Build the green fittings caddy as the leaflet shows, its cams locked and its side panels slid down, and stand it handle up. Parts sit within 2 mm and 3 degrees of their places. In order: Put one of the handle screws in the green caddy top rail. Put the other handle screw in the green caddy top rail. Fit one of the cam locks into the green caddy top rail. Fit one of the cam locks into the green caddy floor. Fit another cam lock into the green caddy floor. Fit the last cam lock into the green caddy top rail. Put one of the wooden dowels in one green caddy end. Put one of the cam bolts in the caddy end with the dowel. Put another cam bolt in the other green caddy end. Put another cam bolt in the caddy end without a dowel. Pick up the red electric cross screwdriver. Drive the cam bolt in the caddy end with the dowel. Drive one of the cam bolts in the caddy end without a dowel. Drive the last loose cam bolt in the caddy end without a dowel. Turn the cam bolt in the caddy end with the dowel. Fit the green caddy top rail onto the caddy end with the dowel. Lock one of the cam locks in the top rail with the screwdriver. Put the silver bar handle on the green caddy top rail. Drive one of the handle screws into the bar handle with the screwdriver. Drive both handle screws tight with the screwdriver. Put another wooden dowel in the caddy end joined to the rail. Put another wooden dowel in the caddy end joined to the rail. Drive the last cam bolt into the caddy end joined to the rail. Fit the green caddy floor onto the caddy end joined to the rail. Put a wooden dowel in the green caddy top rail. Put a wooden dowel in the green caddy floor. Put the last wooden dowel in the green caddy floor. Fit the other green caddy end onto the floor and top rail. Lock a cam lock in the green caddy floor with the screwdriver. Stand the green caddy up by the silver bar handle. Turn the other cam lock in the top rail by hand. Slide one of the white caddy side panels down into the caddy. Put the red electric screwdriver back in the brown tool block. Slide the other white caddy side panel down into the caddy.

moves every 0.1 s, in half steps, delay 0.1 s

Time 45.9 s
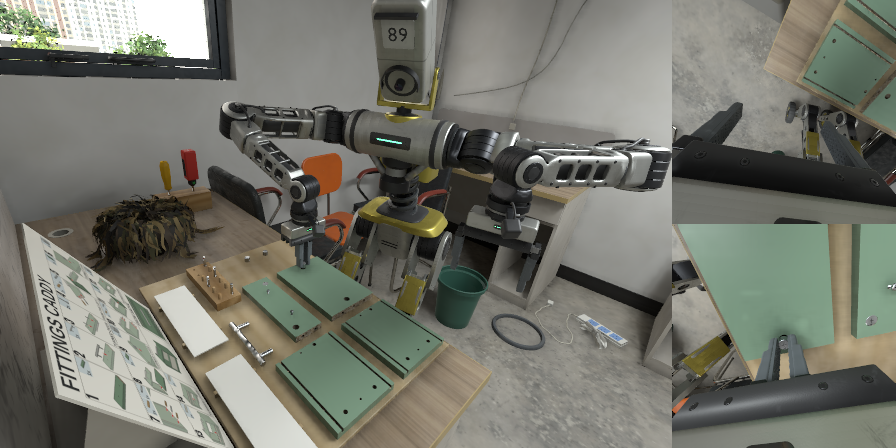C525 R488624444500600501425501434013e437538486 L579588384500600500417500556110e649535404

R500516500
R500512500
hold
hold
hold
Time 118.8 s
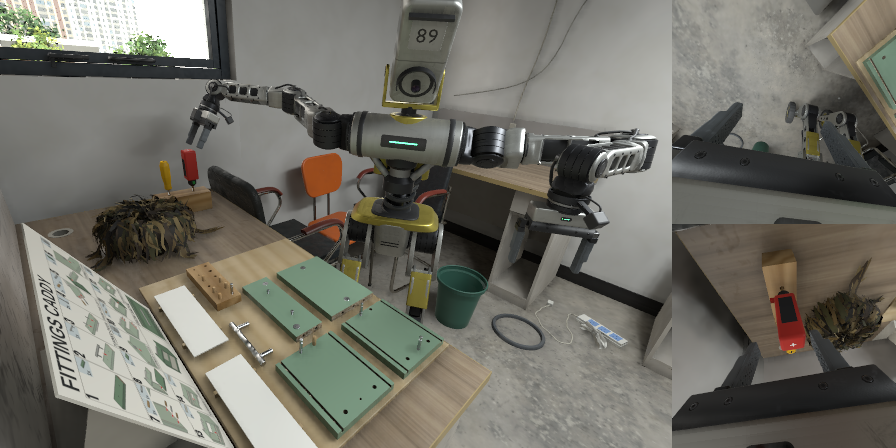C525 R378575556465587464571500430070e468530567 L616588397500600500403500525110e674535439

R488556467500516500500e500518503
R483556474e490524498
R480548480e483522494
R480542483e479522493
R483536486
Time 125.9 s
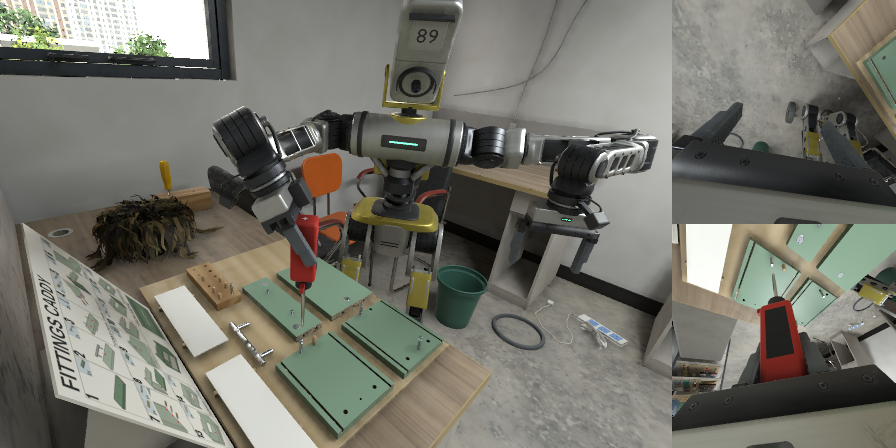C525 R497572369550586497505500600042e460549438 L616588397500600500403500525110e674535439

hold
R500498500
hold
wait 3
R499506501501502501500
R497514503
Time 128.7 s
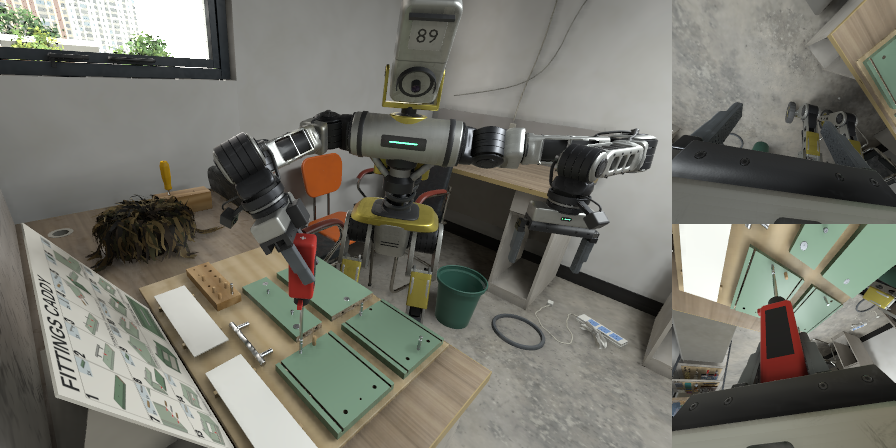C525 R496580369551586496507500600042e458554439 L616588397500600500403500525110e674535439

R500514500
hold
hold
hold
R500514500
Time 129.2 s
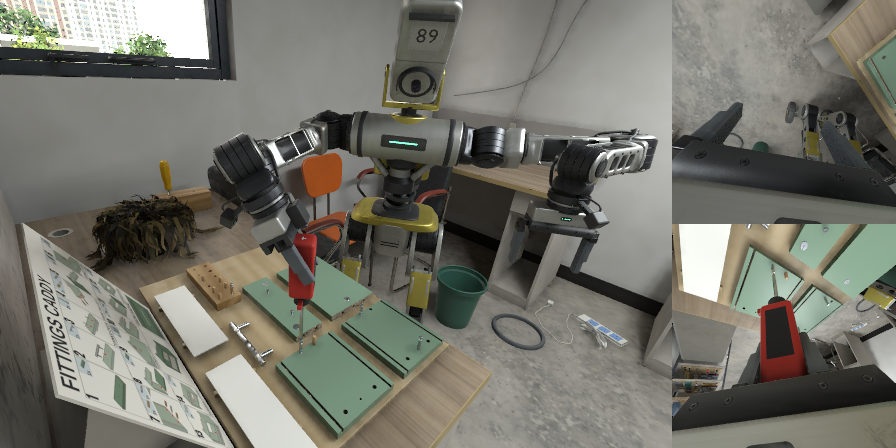C525 R496580369551586496507501600042e458554440 L616588397500600500403500525110e674535439

hold
R499516501
hold
hold
R499514499
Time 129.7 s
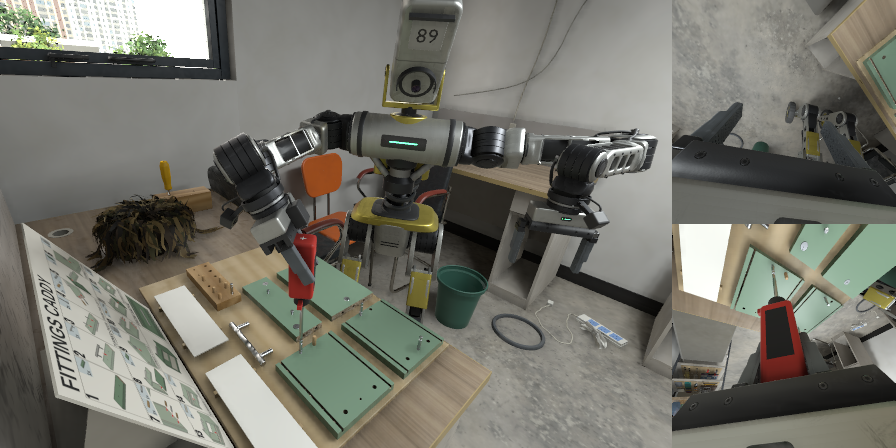C525 R496580369551586496506501600042e458554440 L616588397500600500403500525110e674535439

hold
R500514500
hold
hold
hold
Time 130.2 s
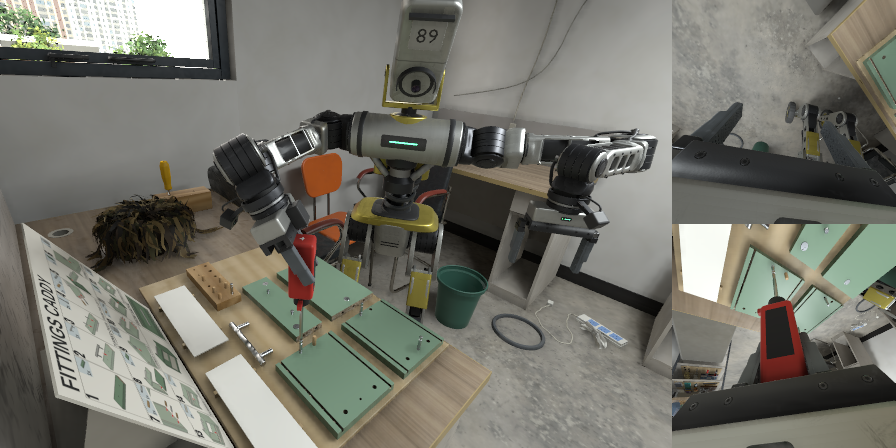C525 R496580369551586496506501600042e459554439 L616588397500600500403500525110e674535439

R499516501
R499520501
R499524501
R500526500
hold
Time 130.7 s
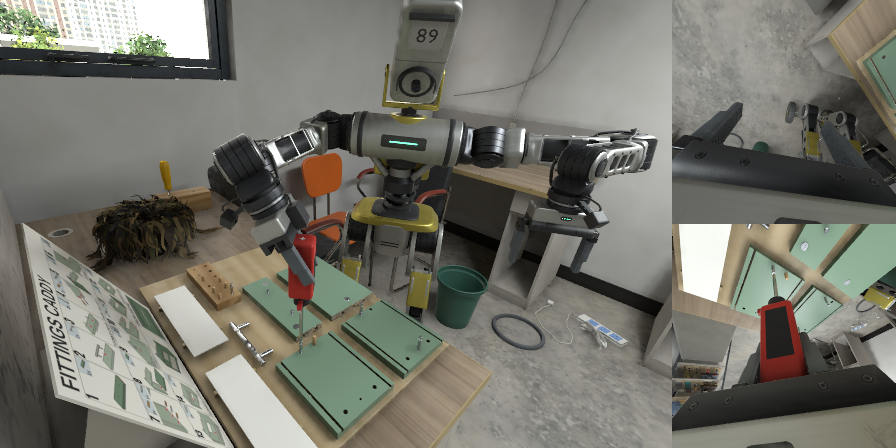C525 R496580369551586496506501600042e458554440 L616588398500600500403500525110e674535439

R499528499
hold
R500528500
R500528500
hold
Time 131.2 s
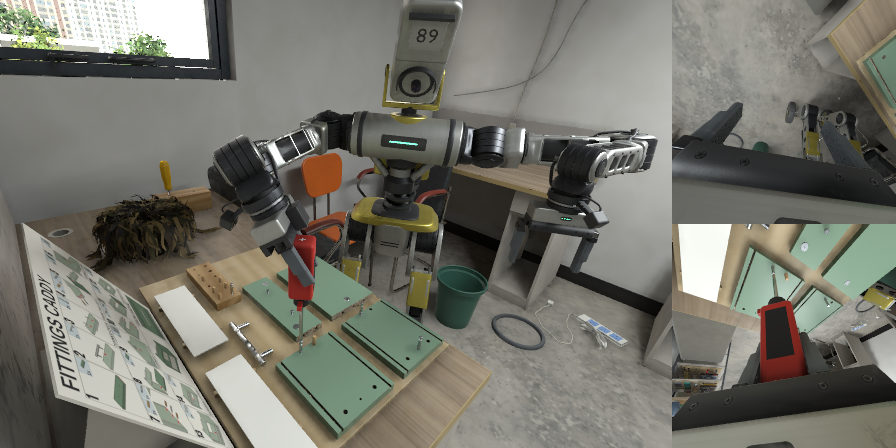C525 R496581369551586496506501600042e458554440 L616588398500600500403500525110e674535439

R499528499
R499528499
hold
R500528500
hold
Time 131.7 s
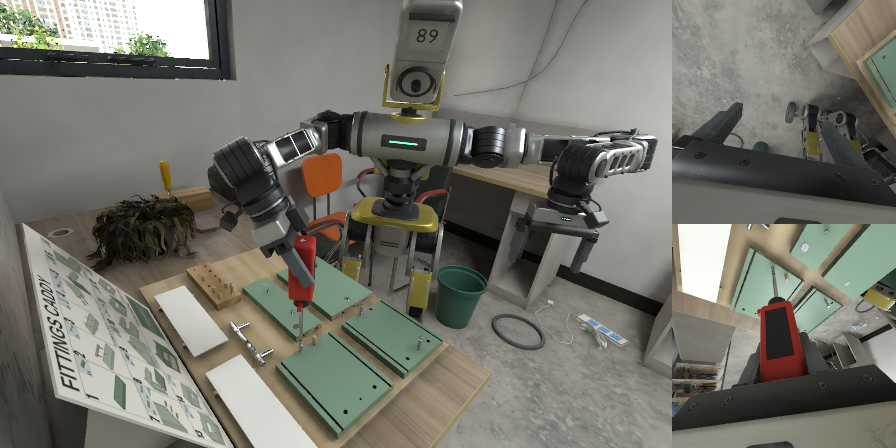C525 R496581369551586496506501600042e459554440 L616588398500600500403500525110e674535439

hold
R499528499
R499528499
hold
R500530500
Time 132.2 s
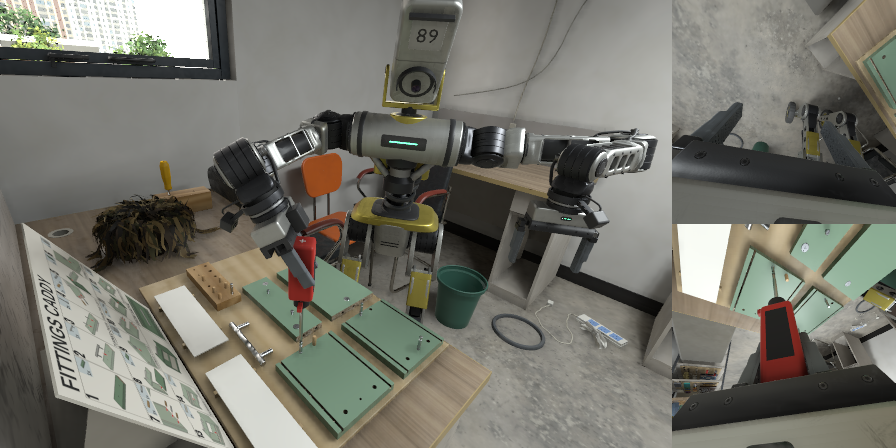C525 R496582369551586496506501600042e458555440 L616588398500600500403500525110e674535439

hold
hold
R499530499
hold
hold
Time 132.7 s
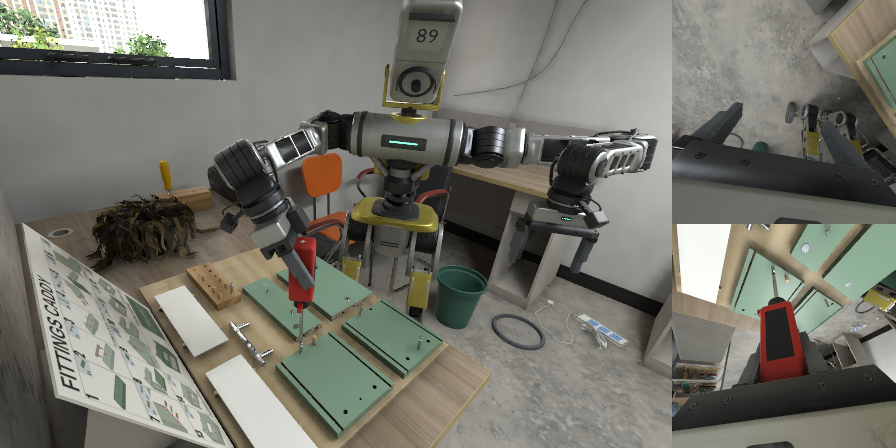C525 R496582369551586496506501600042e458555440 L616588398500600500403500525110e674535439

hold
hold
R499530499
hold
hold
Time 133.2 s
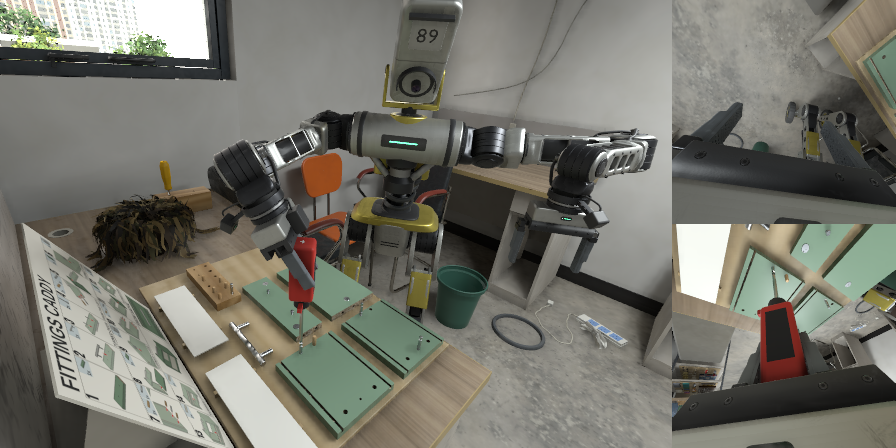C525 R496582369551586497505501600042e459555440 L616588398500600500403500525110e674535439

hold
hold
R499516501
R499500501
R500480500
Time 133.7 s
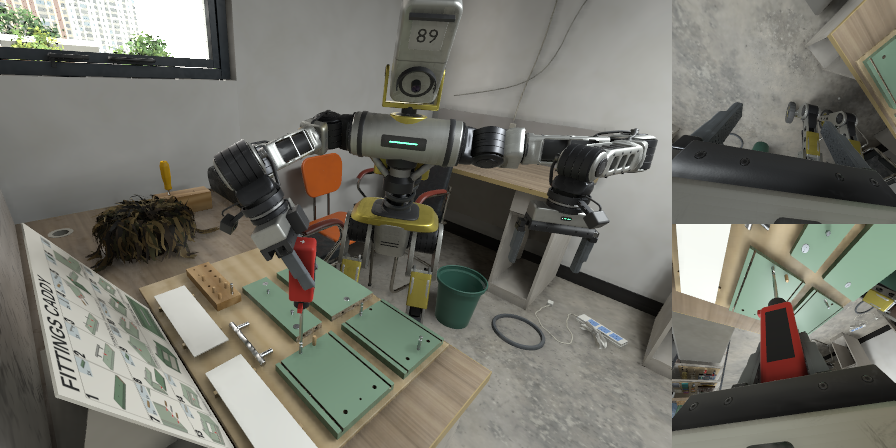C525 R496583369551586497505501600042e458555440 L616588397500600500403500525110e674535439

R504460501
R534450500501506501500
R565458501500510500500
R586472502500512500500
R596484504500512500500
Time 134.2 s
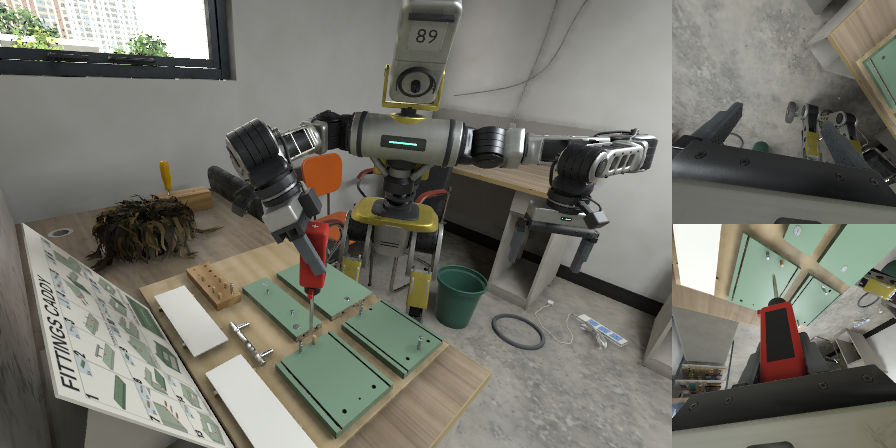C525 R503574369550586495511499599042e460552438 L616588397500600500403500525110e674535439

R602490504500512500500
R602492504500514500500
R599490504500514500500
R599488504500514500500
R599490504500512500500
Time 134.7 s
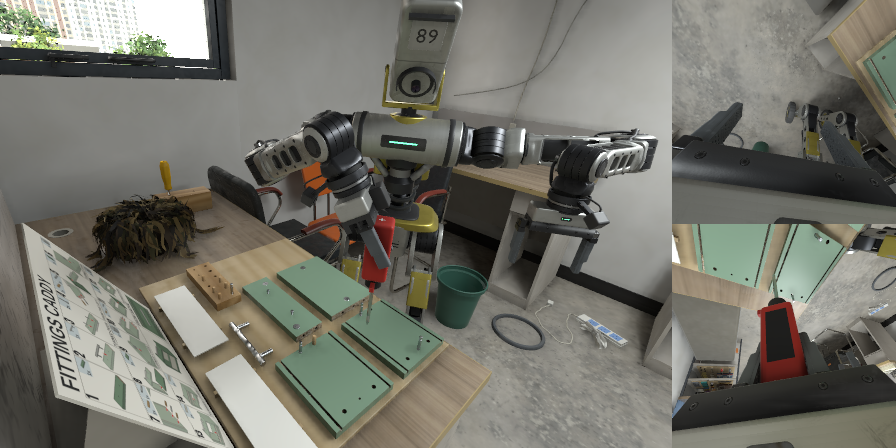C525 R530571370549587489524499597042e469552433 L616588397500600500403500525110e674535439

R598492502500512500500
R586506502500512500500
R569520502500510500500
R540536503
R513538502500502497500
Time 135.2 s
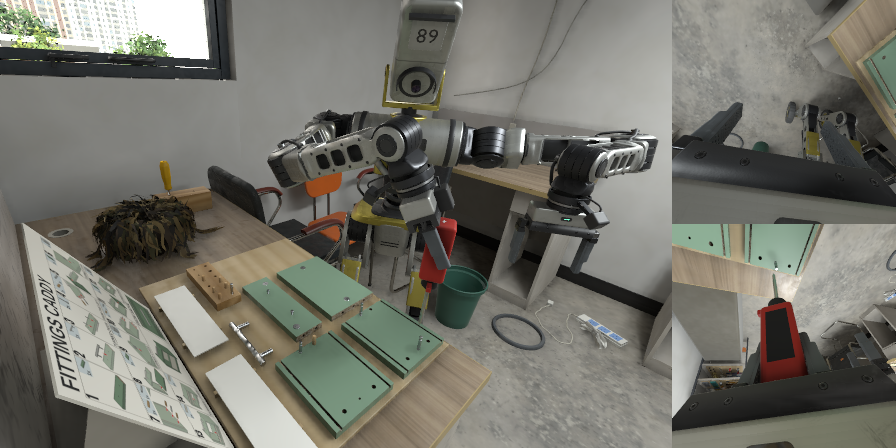C525 R554572371547587484534499594042e482550428 L616588397500600500403500525110e674535439

R499526501
R496508501500500500500
hold
hold
hold
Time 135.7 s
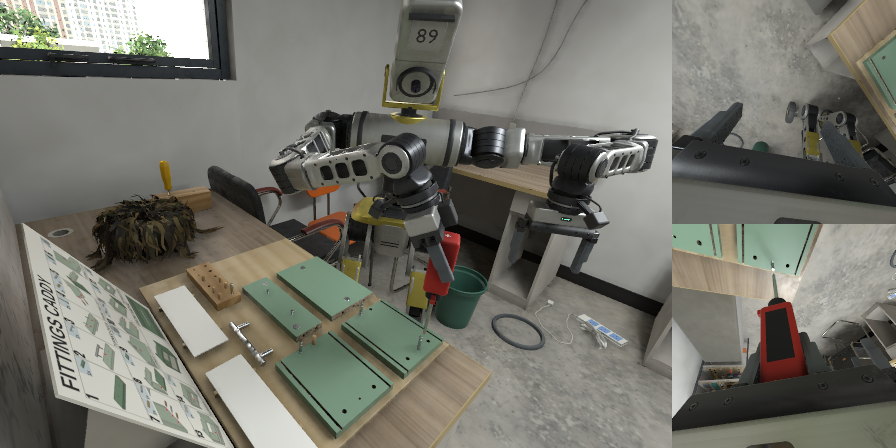C525 R556578371547587484535498594042e482554429 L616588397500600500403500525110e674535439

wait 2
R496500504499498499500
R494502508496496499500e493518504
R494506508e491518506
R497508506499498499500e494510503
R499506501e494504503
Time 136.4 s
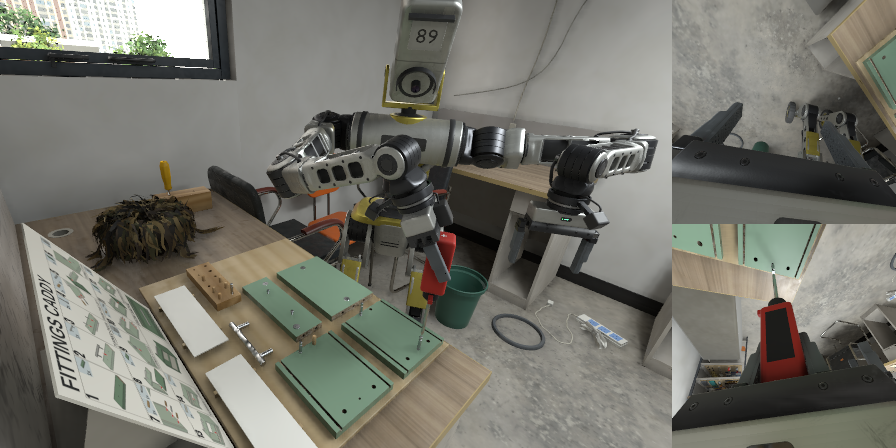C525 R555579373548586483533500594042e480556430 L616588397500600500403500525110e674535439

R499506501
R499504501
R500504500
R500506500
R500508500
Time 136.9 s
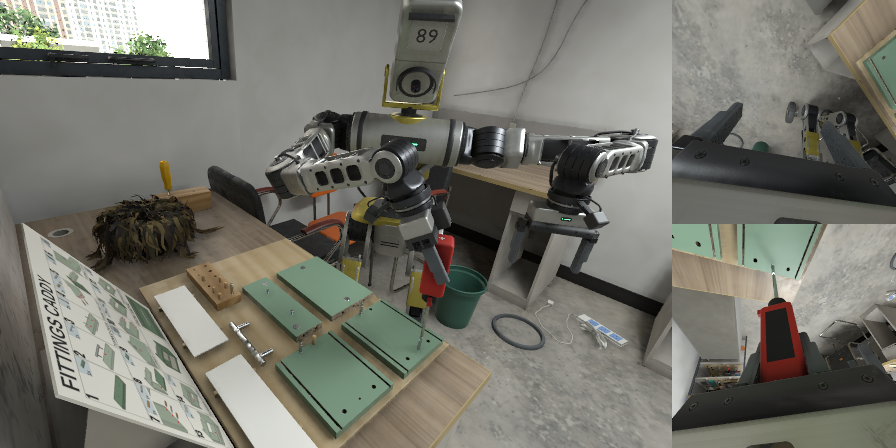C525 R555580373549585483533500594042e480557430 L616588397500600500403500525110e674535439

R500510500
R500512500
hold
hold
hold
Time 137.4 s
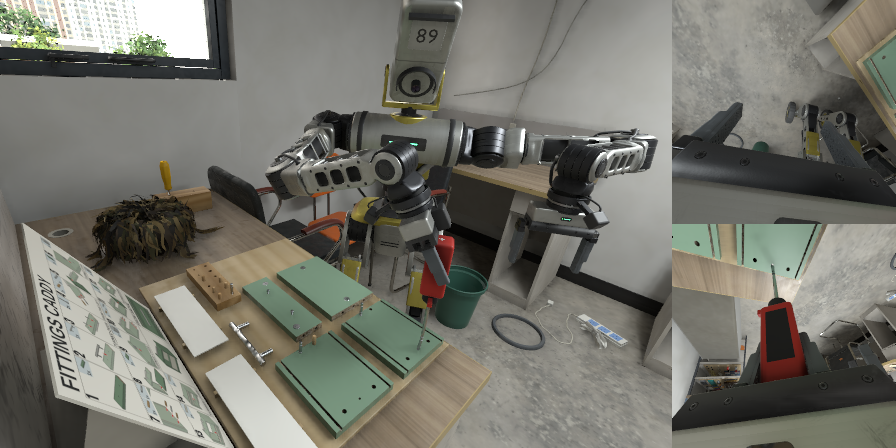C525 R555580373549585483533500595042e480558430 L616588397500600500403500525110e674535439

hold
hold
R500510500
R500512500
hold
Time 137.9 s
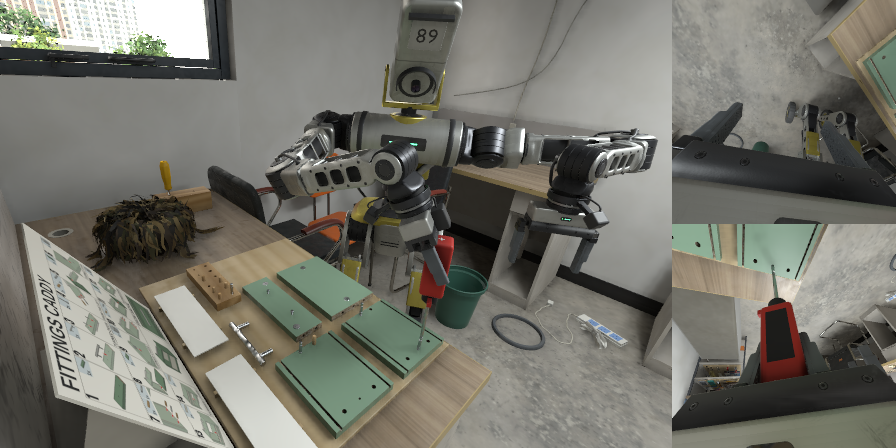C525 R555581373549585483532500595042e480558430 L616588397500600500403500525110e674535439

R501514499
hold
hold
R501514499
hold
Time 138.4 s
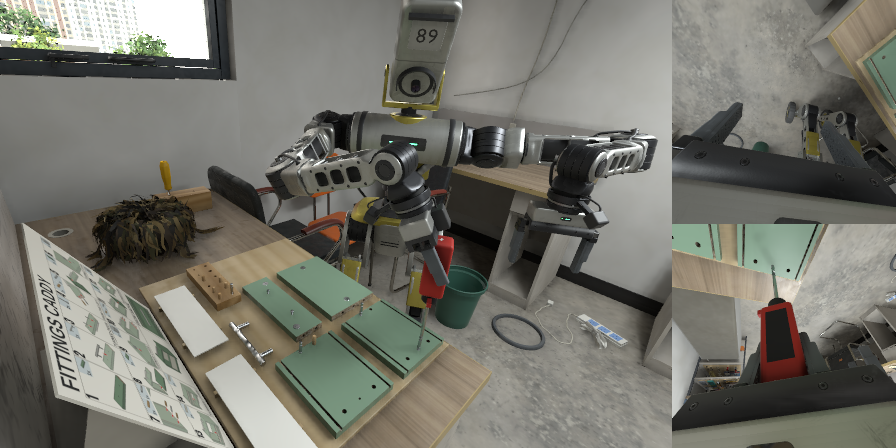C525 R555581373549586483532500595042e480558430 L616588397500600500403500525110e674535439

hold
R501514499
R501518499
R500520500
R500522500
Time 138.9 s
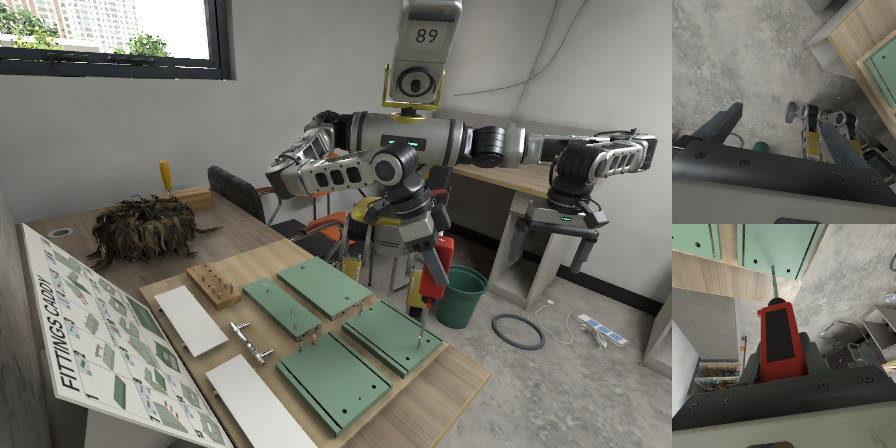C525 R555581373549586483532500595042e480558430 L616588397500600500403500525110e674535439

R500526497
hold
R501528499
hold
hold
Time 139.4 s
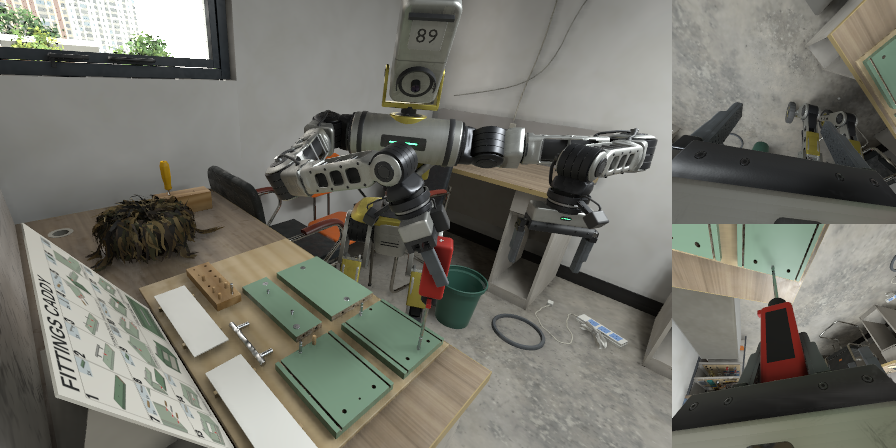C525 R555581373549585483532501595042e479558430 L616588398500600500403500525110e674535439

R500528497
hold
R500526497501502501500
R500526497
R500526497
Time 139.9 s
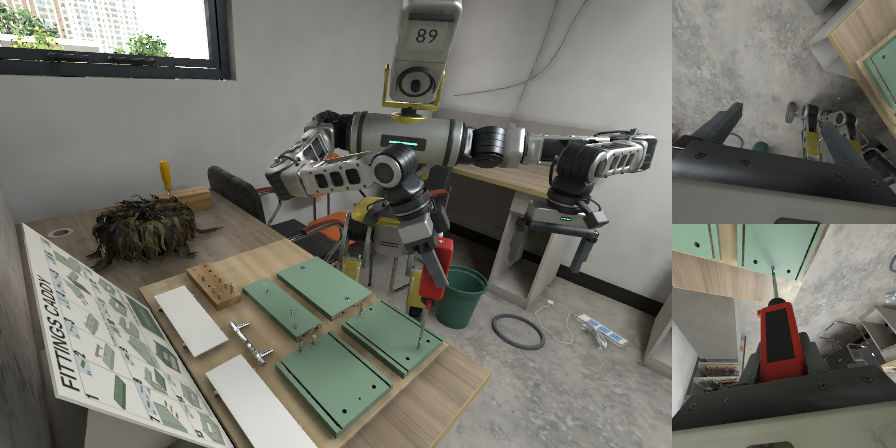C525 R555582373549585483531501595042e479558430 L616588398500600500403500525110e674535439

R500526497
R500528497
hold
hold
R500528497
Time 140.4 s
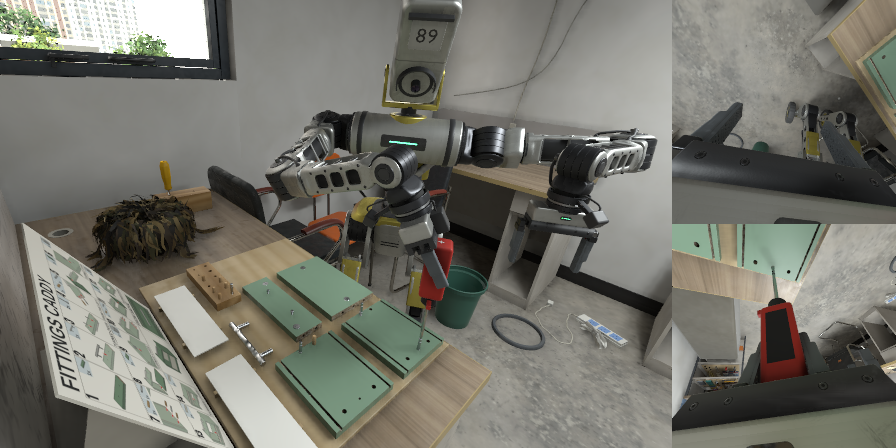C525 R555582373549585483531501595042e479559430 L616588398500600500403500525110e674535439

hold
R500528497
hold
R500528497
hold
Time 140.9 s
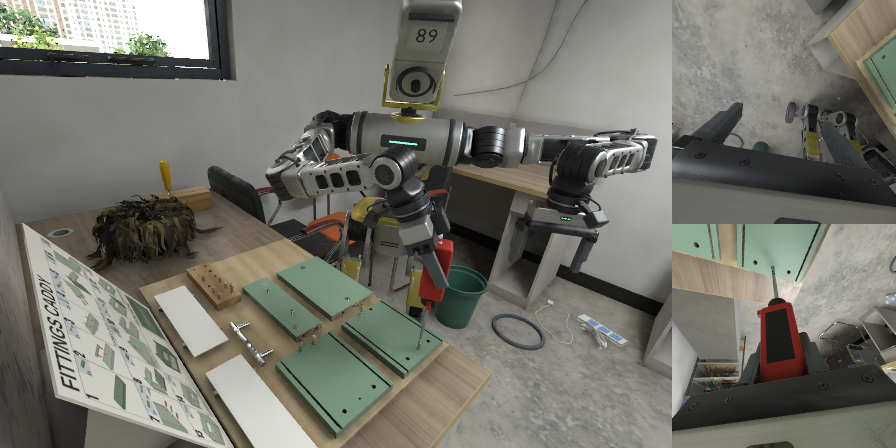C525 R555583373549586483531501595042e480559430 L616588398500600500403500525110e674535439

R500528497
hold
hold
R499528496
hold
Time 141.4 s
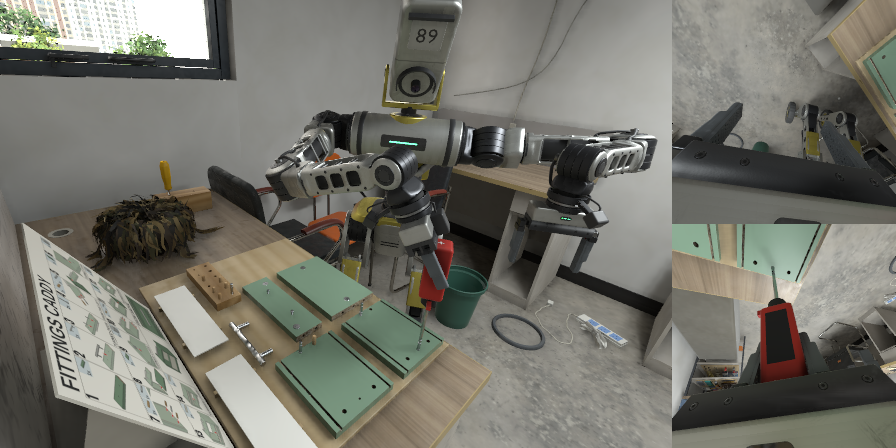C525 R555583373549586483531501595042e480559430 L616588398500600500403500525110e674535439

hold
hold
hold
hold
hold
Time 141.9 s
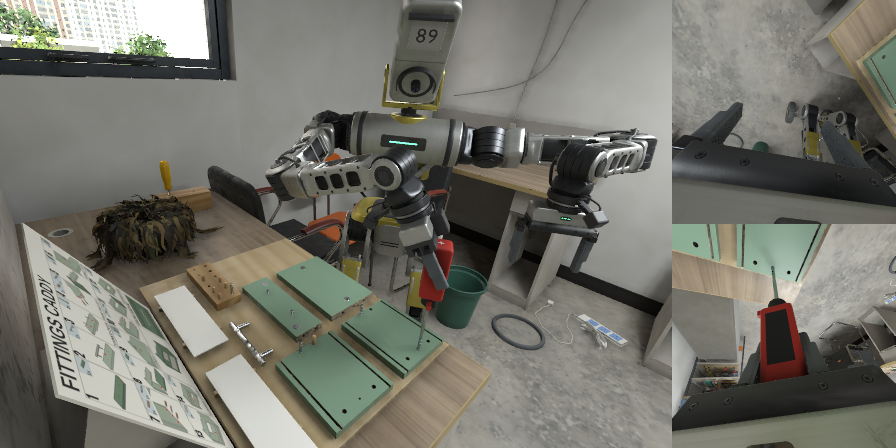C525 R555583373549585484531501595042e480559430 L616588398500600500403500525110e674535439

hold
R499514499
R500500500
R500480500
R496460504
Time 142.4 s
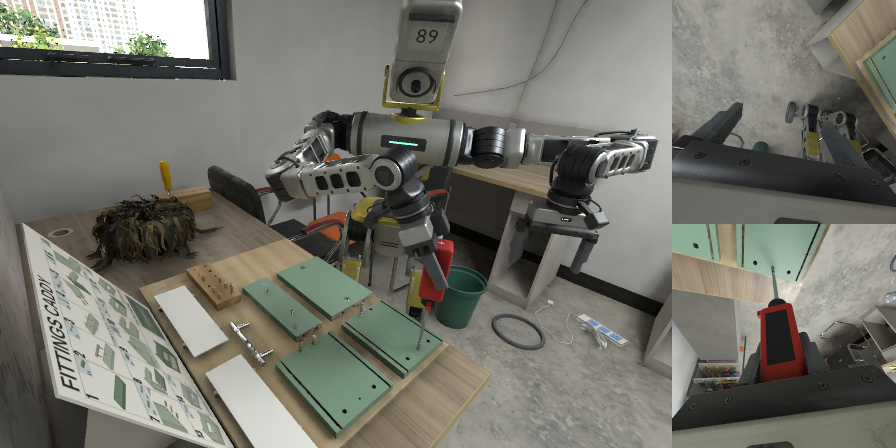C525 R555583373549586483532500595042e479559430 L616588397500600500403500525110e674535439

R477450522500494500500
R457454542500488500500
R440466556500484500500
R434478564500482500500
R430486569501480499500
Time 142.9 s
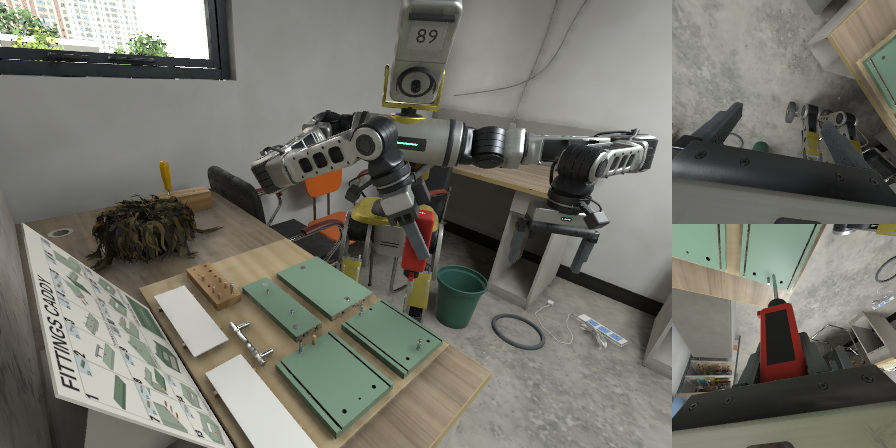C525 R545572383550586487524501597042e471556433 L616588397500600500403500525110e674535439

R431490567503480500500
R440504559501482501500
R451520548500486500500
R471534528
R490536510
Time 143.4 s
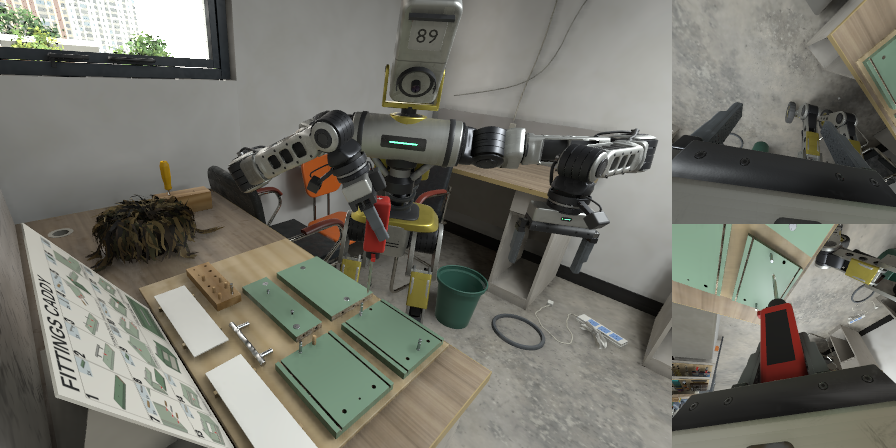C525 R529574398551586495510500600042e455560443 L616588397500600500403500525110e674535440

R500524500
hold
hold
hold
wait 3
R494504500500496500500
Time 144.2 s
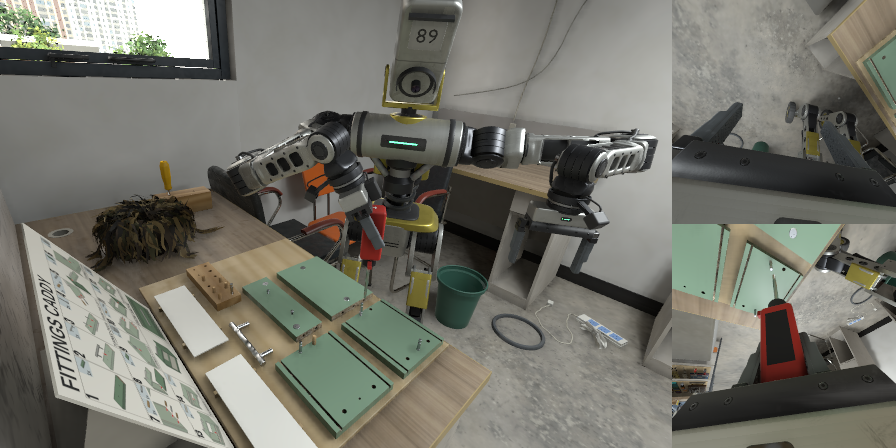C525 R529578398551586495509500600042e454563445 L616588397500600500403500525110e674535439

R490508498500494500500
R492510500
R497508500
R500506500
R500504500
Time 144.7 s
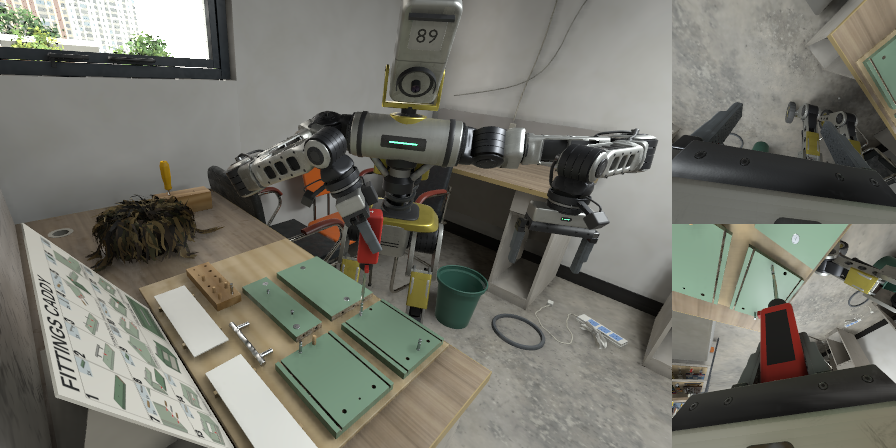C525 R528580398551586497507500600042e453563446 L616588397500600500403500525110e674535439

R500506500
R500508500
R499510501
R499512501
hold
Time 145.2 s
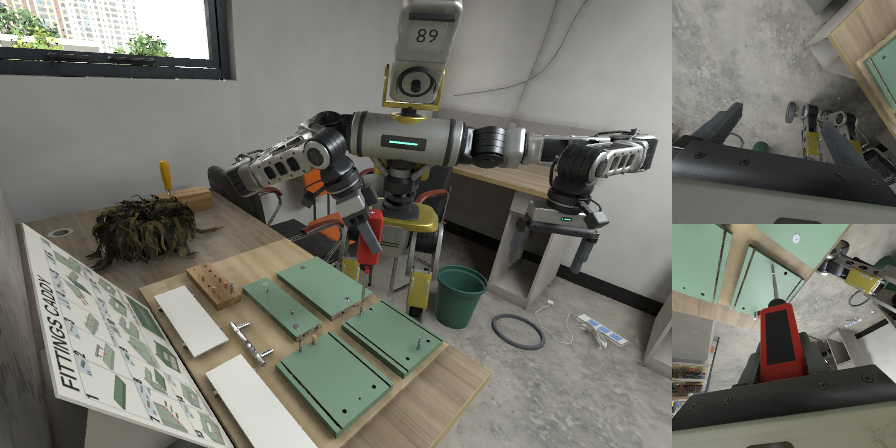C525 R528581398552586496507500600042e453564446 L616588397500600500403500525110e674535439

hold
hold
hold
R500510500
hold
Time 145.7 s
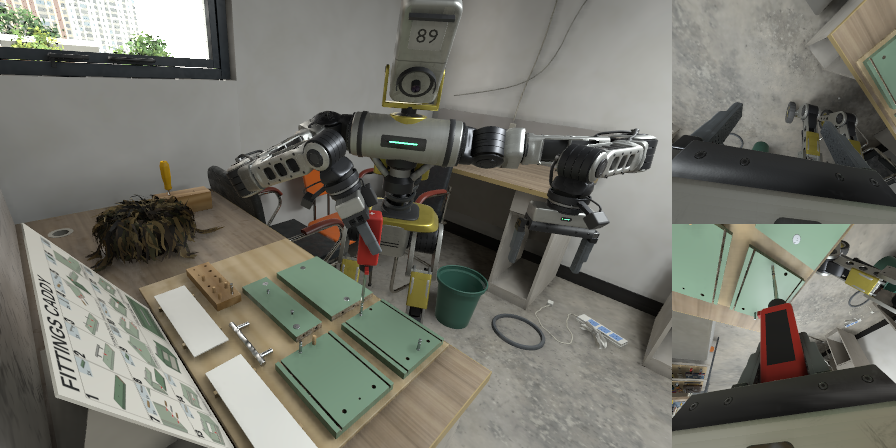C525 R528581398552585496506500600042e453564447 L616588397500600500403500525110e674535439

R500512500
hold
R500514500
hold
hold
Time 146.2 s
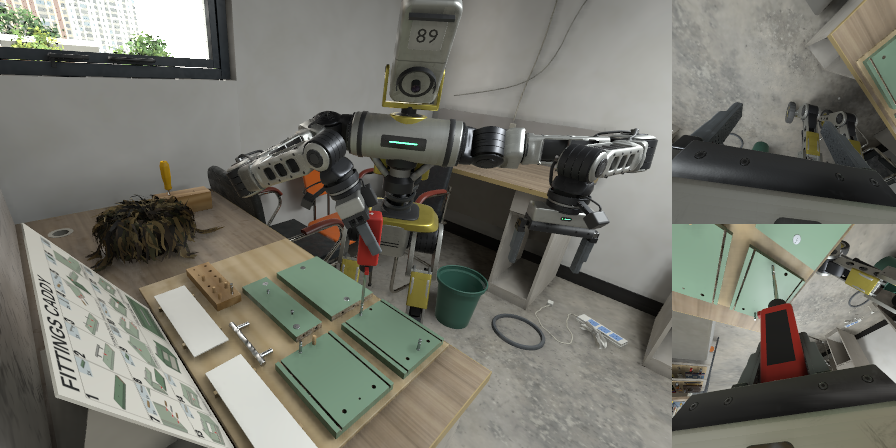C525 R528581398552586496506500600042e453564447 L616588397500600500403500525110e674535439

R500512500
hold
hold
hold
R500516500
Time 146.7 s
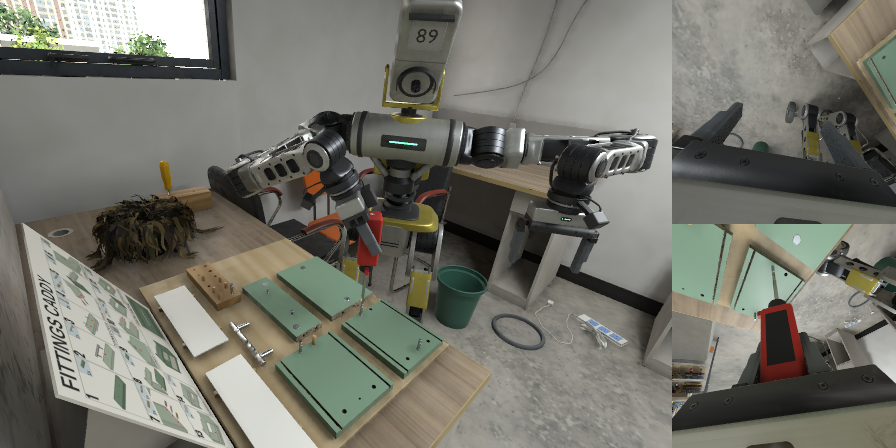C525 R528582398552586496506500600042e453564447 L616588397500600500403500525110e674535439

R500520500
R500522500
R500522500
R500524500
R500524500
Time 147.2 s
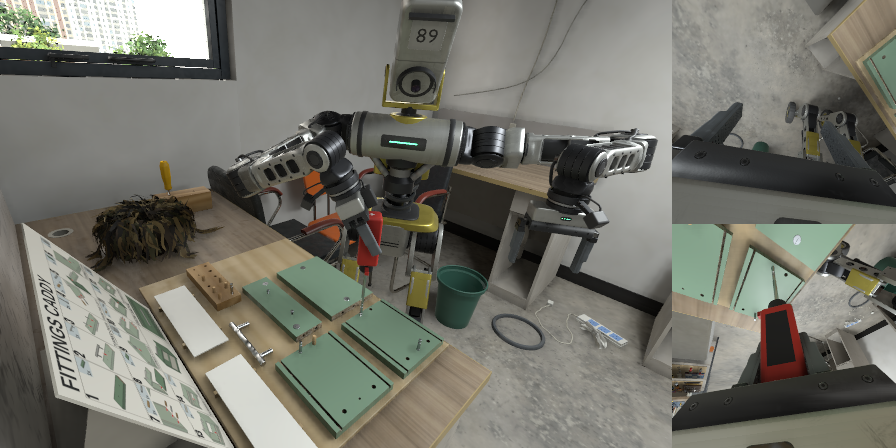C525 R528582398552585496506501600042e453564447 L616588397500600500403500525110e674535439

hold
R500524500
R500524500
R501524499
R501526499
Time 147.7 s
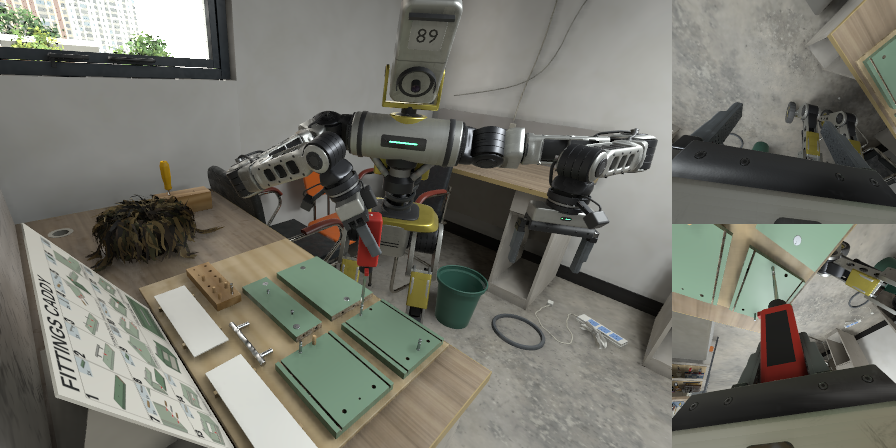C525 R528582398552585496506501600042e453565447 L616588398500600500403500525110e674535439

hold
hold
hold
R500524500
R500524500
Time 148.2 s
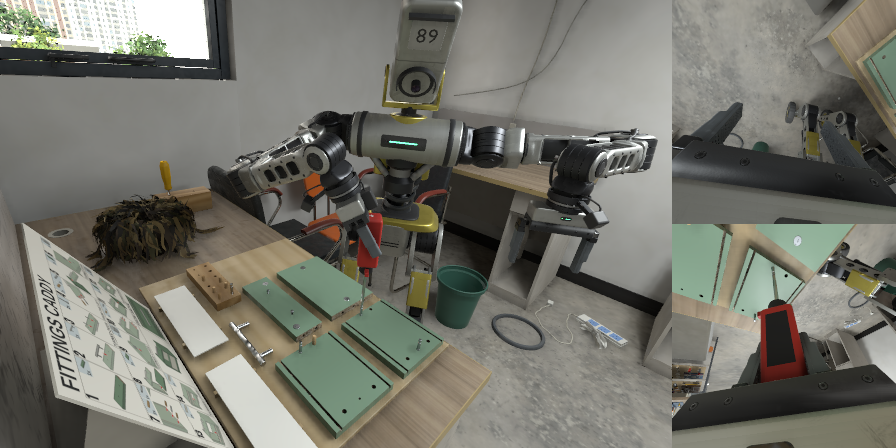C525 R528583398552586497506501600042e453565447 L616588397500600500403500525110e674535439

hold
R501524499
R500524500
hold
R499524499
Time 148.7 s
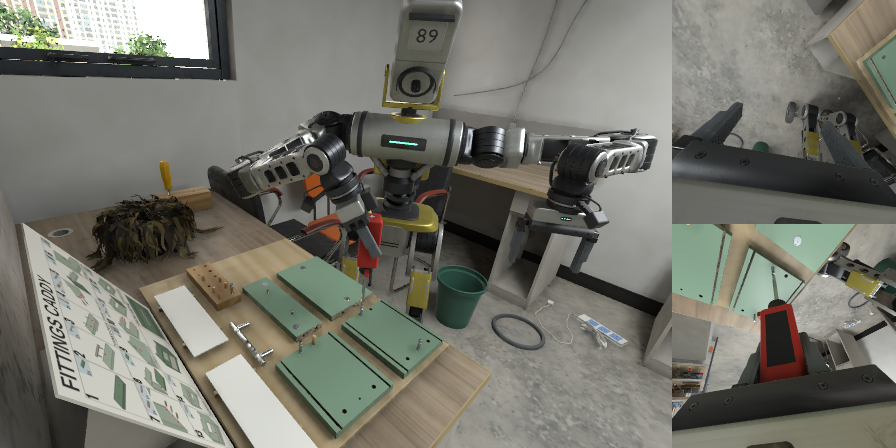C525 R528583398552585497505501600042e453565447 L616588397500600500403500525110e674535439

hold
R500524497
R501526499
hold
hold
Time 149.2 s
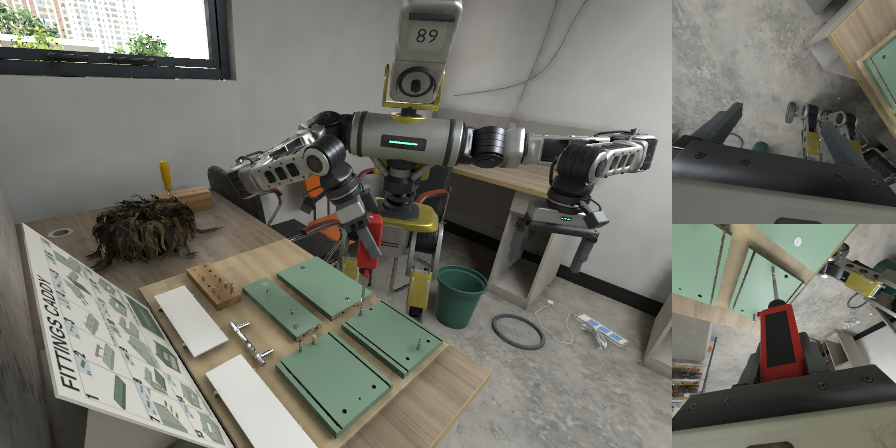C525 R528584398552586497505501600042e453565447 L616588398500600500403500525110e674535439

R499524499
hold
hold
hold
R500512500
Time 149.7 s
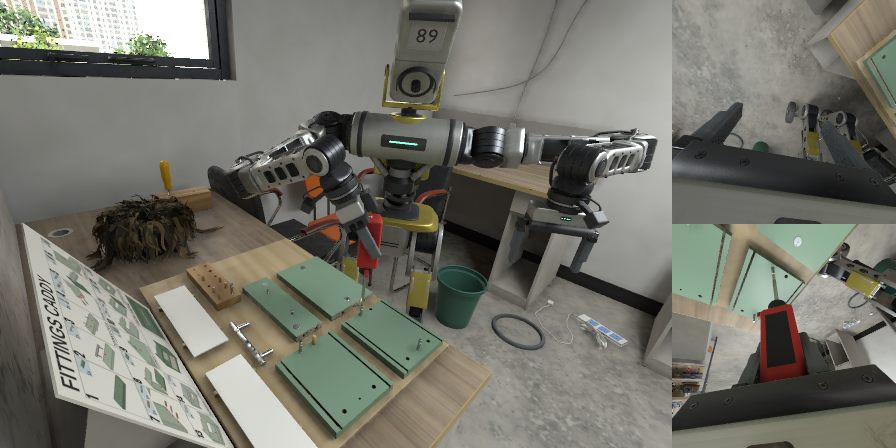C525 R528584398552585497505501600042e453565447 L616588398500600500403500525110e674535439

R500498500
R500480500
R501464501
R501454501500500500500
R500458500
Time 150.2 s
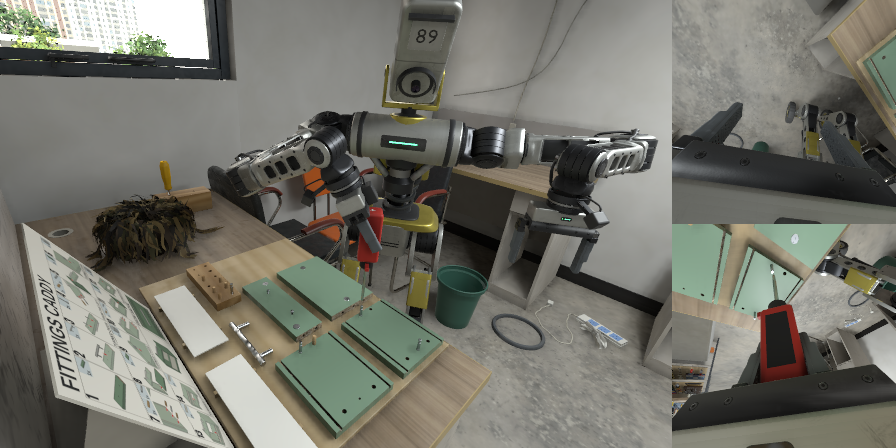C525 R528579398551586497507500600042e453563446 L616588397500600500403500525110e674535439

R499474499
hold
hold
R500498500
B500500499
B500500493
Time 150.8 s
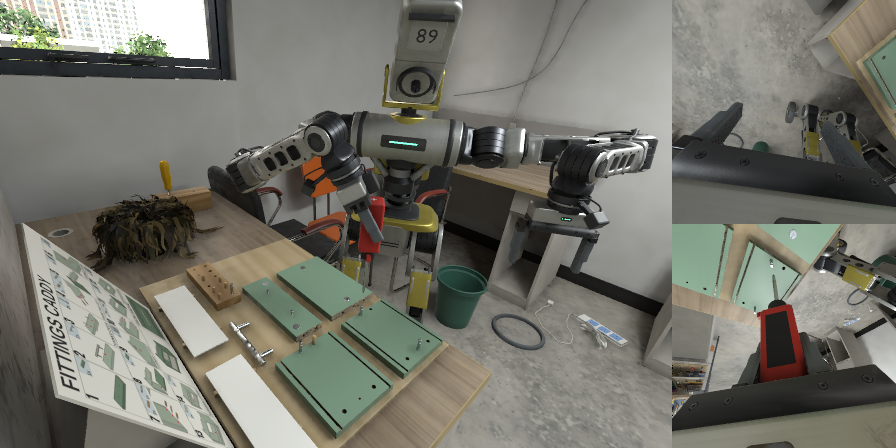C525 R528574398552586497507500600042e454560445 L616588397500600500403500525110e674535439

B500500480
B500500465
R497500500 L497500500 B500500452
R496500501 B500500442
B500500434
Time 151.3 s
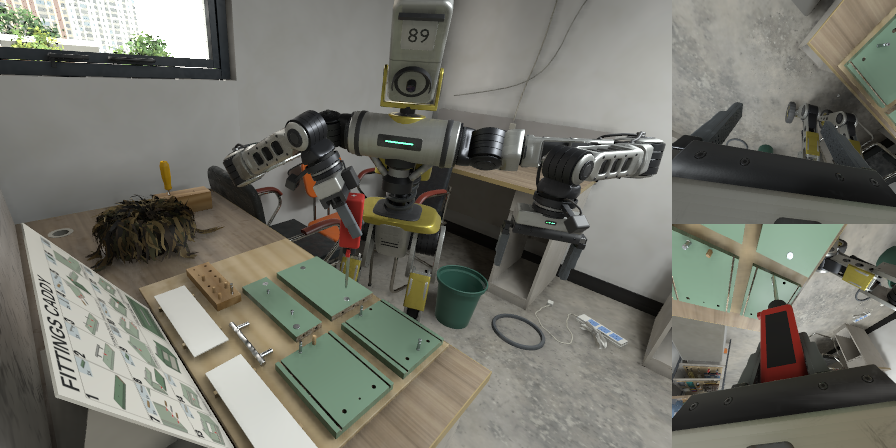C525 R516575402551586491518500598042e449560455 L603588391500600500407500537110e668535428

R499498501 L499500499 B500500429
B500500427
B500500428
B500500433
B500500441
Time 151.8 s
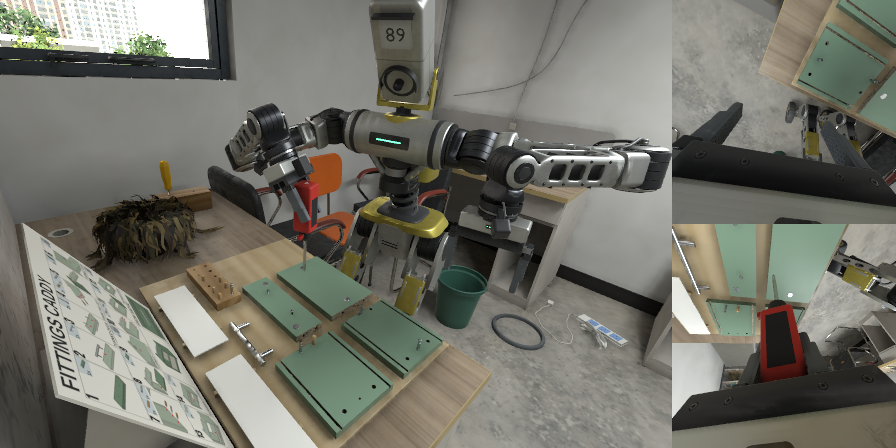C525 R492575417547585477544500590042e441560485 L573588382500600500420500560110e646535401

B500500451
L501500501 B500500464
R501498499 L503500500 B500500478
B500500491
L503500500
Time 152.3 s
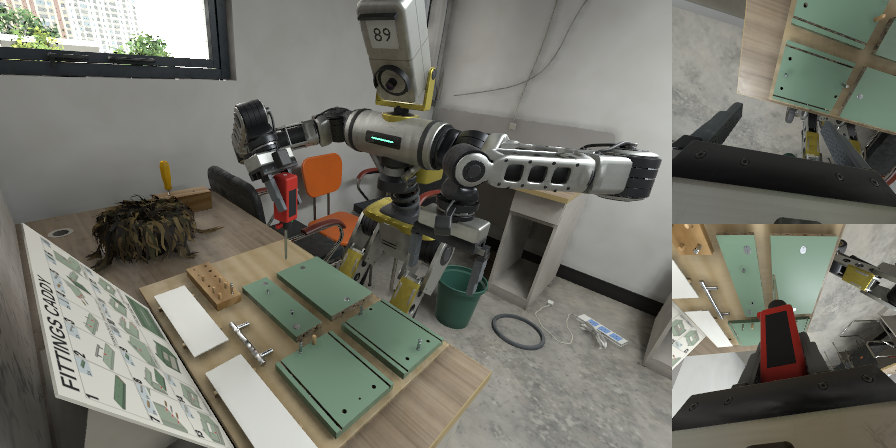C525 R481574427543585471556500583042e441561504 L556588382500600500429500571110e629535388

hold
hold
R500498500
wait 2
R490498510496492504500
R479498521491482508500
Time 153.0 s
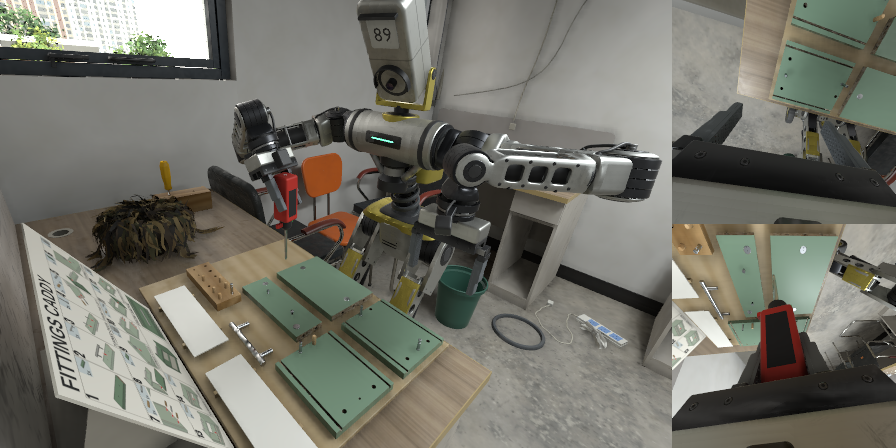C525 R481574427543586471556500583042e441560504 L557588382500600500429500571110e629535388

R471498531489476511500
R469500534489472514500
R466500534489470514500
R464498535487470513500
R466498536486470514500
